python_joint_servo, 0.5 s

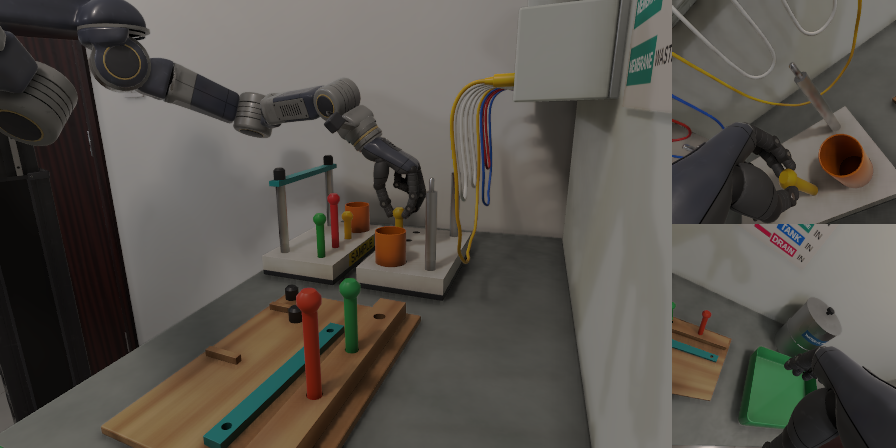R joints -47 78 44 93 -56 -103 -24, 543 -105 338, 0 0 -100, 100 0 0, 96, tips 15 -12 123, 21 106 124, 4 106 125, -13 107 122, -28 104 102. L joints 75 69 -81 78 49 -59 31, 548 501 117, 2 1 -100, -90 -43 -3, 15, tips 15 -32 124, 24 -61 125, 6 -62 125, -10 -43 57, -22 -42 52. Torso joints 625. Base. Camera 1027 -134 312, -69 68 -27, 71 71 -4
right.servo_j([-0.825, 1.365, 0.774, 1.619, -0.969, -1.790, -0.424])
right.gripper.move(0.096)
right.move_thumb(0.015, -0.012, 0.123)
right.move_index(0.021, 0.106, 0.124)
right.move_middle(0.004, 0.106, 0.125)
right.move_ring(-0.013, 0.107, 0.122)
right.move_little(-0.028, 0.104, 0.102)
left.servo_j([1.310, 1.202, -1.417, 1.363, 0.856, -1.036, 0.533])
left.gripper.move(0.015)
left.move_thumb(0.015, -0.032, 0.124)
left.move_index(0.024, -0.061, 0.125)
left.move_middle(0.006, -0.062, 0.125)
left.move_ring(-0.010, -0.043, 0.057)
left.move_little(-0.022, -0.042, 0.052)
torso.move(0.625)
base.move(0.000, 0.000, 0.000)

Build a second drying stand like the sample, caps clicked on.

right.servo_j([-0.825, 1.366, 0.774, 1.610, -0.970, -1.787, -0.419])
left.servo_j([1.302, 1.153, -1.439, 1.325, 0.820, -0.989, 0.525])
left.gripper.move(0.000)
left.move_thumb(0.019, -0.070, 0.105)
left.move_index(0.020, -0.042, 0.117)
left.move_middle(0.005, -0.044, 0.116)
left.move_little(-0.022, -0.042, 0.051)
